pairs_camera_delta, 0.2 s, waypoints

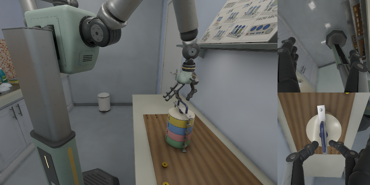R 237 29 658, 0 92 38, -99 6 -14, 25, tips 0 -22 144, 23 102 129, 0 20 146, -23 98 133. L -527 -429 1111, -2 94 35, 90 17 -40, 126, tips 0 76 145, 23 -74 147, 0 -74 147, -23 -74 147. Base. Camera 1367, 2 -94 -35

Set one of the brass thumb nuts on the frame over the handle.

R: position x=+1 y=+0 z=+0 grip=+1 thumb thumb_x=+0 thumb_y=+0 thumb_z=+0 index index_x=+0 index_y=+0 index_z=+0 middle middle_x=+0 middle_y=+0 middle_z=+0 ring ring_x=+0 ring_y=+5 ring_z=-5 | L: position x=+1 y=+0 z=+0 rotation rx=+0.1 ry=+0.0 rz=+0.0 | base forward=+0 left=+0 turn_left=+0.0
